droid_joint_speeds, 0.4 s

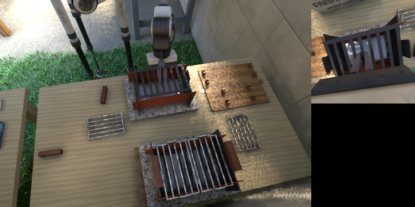R joints -103 105 87 120 81 69 -18, 616 278 158, 29 0 -96, 0 -100 0, 10. Torso joints 631. Base. Camera 1037 148 824, -42 11 -90, 19 98 3

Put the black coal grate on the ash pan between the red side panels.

[0.05, -0.09, 0.21, 0.02, 0.20, -0.11, -0.05, 1.00, 0.000, 0.000, 0.000, 0.000]
